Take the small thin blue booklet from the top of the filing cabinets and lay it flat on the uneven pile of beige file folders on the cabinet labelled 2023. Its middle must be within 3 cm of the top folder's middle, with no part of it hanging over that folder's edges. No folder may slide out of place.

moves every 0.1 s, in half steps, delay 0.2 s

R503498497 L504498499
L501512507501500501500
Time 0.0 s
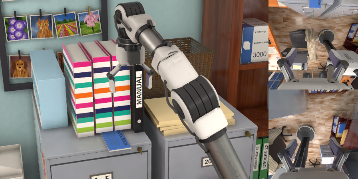C521 R662691635500600500596500528096e682602567 L496612551500600500596500529096e536597495

L498534521504500501500
L494558537508500503500
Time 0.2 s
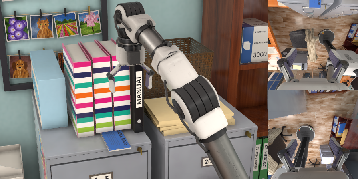C521 R662691635500600500596500528096e682602567 L496612551500600500596500529096e536597495

L489572549513500504500
L487582555516500504500
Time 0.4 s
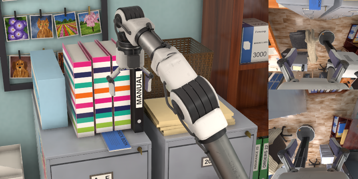C521 R662691635500600500596500528096e682602567 L495617554499600502596500529096e535597494

L485584556518500504500
L488584556520500506500
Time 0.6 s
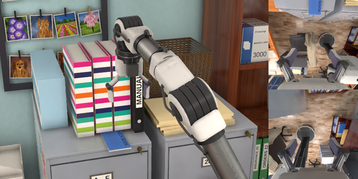C521 R662691635500600500596500528096e682602567 L494625560498600506596500529096e534598493

R504500499 L488584556520500506500
L488584556520500506500
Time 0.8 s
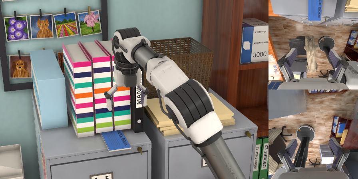C521 R662691635500600500596500528096e682602567 L492634566496599512596500529096e532599492

L487582558520500506500
L487582561518500504500
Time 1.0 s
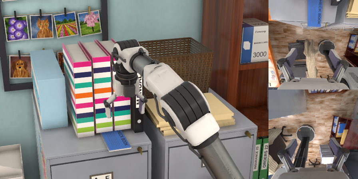C521 R662691635500600500596500528096e682602567 L490643572495598518596500529096e530600492

L485582562517502506500
L485582562517500506500
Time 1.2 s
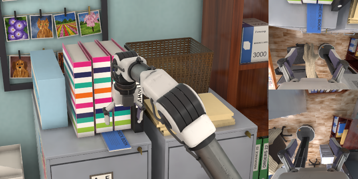C521 R662691635500600500596500528096e682602567 L489649576493597523596500529096e527602493

L485576559513500504500
L487566552508500503500
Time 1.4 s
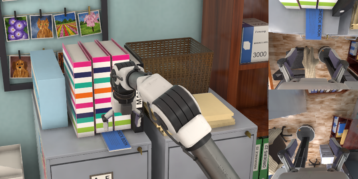C521 R662691635500600500596500528096e682602567 L487660585492595529596500528096e525604496

L490552544
L495532530
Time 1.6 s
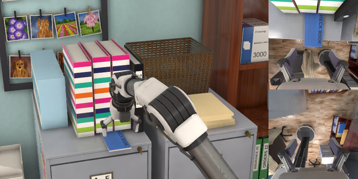C521 R662691635500600500596500528096e682602567 L485668591491594533596500528096e523606500

L500512511
hold
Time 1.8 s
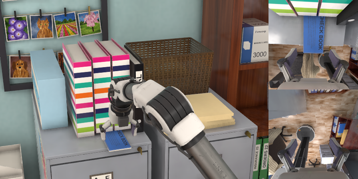C521 R662691636500600500596500528096e682602567 L484673595490594533596500528096e522608505

hold
hold
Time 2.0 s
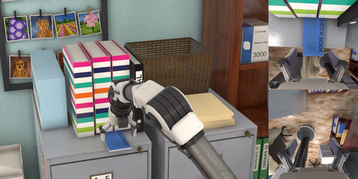C521 R662691636500600500596500528096e682602567 L484674596490594534596500528096e522609506

hold
hold
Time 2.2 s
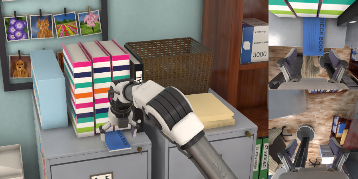C521 R662691635500600500596500528096e682602567 L484674596490594534596500528096e521609506

hold
L504498499
